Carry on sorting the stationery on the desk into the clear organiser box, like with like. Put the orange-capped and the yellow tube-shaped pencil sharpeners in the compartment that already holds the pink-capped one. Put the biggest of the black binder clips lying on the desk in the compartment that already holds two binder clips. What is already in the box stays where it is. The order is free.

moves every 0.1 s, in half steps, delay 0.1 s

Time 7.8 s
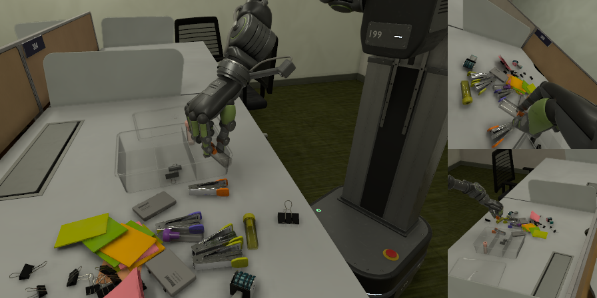C530 R491568373499600491421494439007t517535613i519565613m506550565r488547558l474545553e528491462

R487500559503464507500t501506499i500498500
R487502561503464507500t501505499i499500500r500500501l500500501
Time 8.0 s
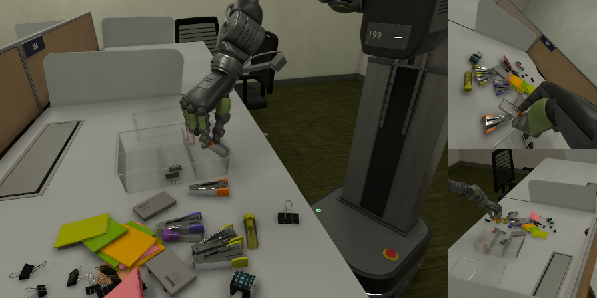C530 R489567379498600492430493429007t516534614i519564612m506550565r488547558l474545553e526491470

R487506561503464508500m500500501
R487508563503464508500i500499500
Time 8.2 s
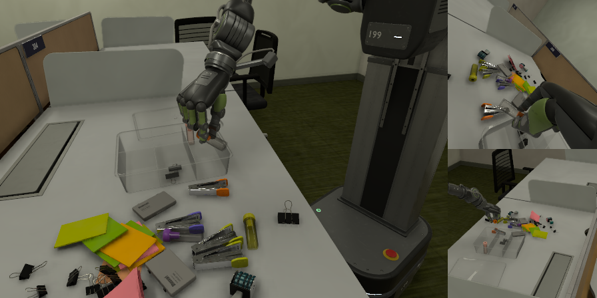C530 R487568385496600493440492420007t516534614i519565613m506550565r488547558l474545553e525491477

R487510565501464508500t501506498i501496499
R484508568501464508500t501507498i501495499
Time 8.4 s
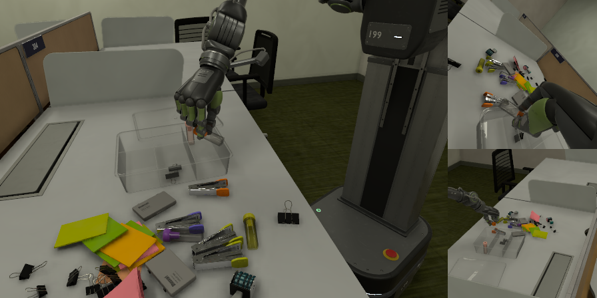C530 R486569392494600493451491413007t516535614i519566613m506550565r488547559l474545554e524492483

R484508570501464508500i501494499
R484506568501466508500m500500499r500500499
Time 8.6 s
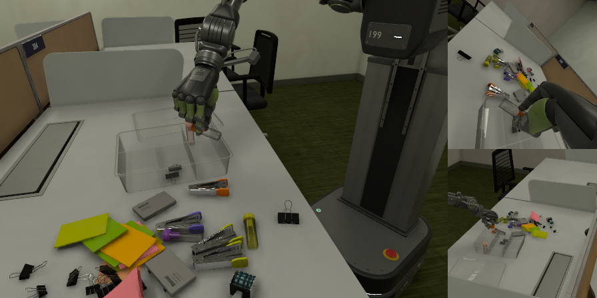C530 R484570399492599492462489408006t516535613i519566613m506550566r488547559l474545554e524496491

R487502563501470508500t501507498l500500499
R488498553499476506500t501506499
